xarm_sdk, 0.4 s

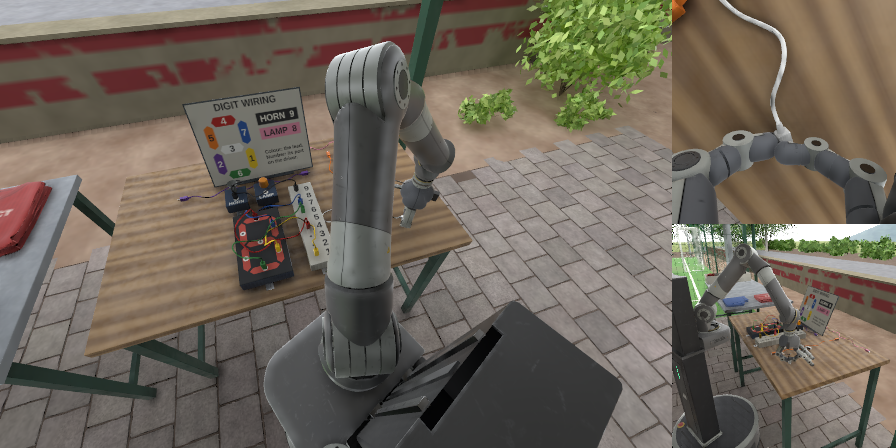R 276 -452 834, 6 4 -100, 53 -85 0, 0, tips 0 -17 160, 30 126 155, 0 2 151, -30 126 155. Base. Head -41 53. Camera -4 108 1559, 46 -39 -80, -65 -76 0
arm.set_servo_cartesian([276.1, -451.7, 834.4, -179.9, -4.1, 32.2])
arm.set_gripper_position(0)
arm.move_thumb(0.0, -17.4, 159.7)
arm.move_index(30.3, 126.4, 155.4)
arm.move_middle(0.0, 1.6, 150.5)
arm.move_ring(-30.3, 126.2, 154.9)
base.move(0.0, 0.0, 0.0)
head.move(-40.5, 52.9)

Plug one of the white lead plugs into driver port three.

arm.set_servo_cartesian([276.1, -451.9, 824.1, -179.9, -4.1, 32.2])
arm.move_thumb(0.0, -1.3, 147.2)
arm.move_index(30.3, 126.2, 154.9)
arm.move_middle(0.0, -13.7, 141.5)
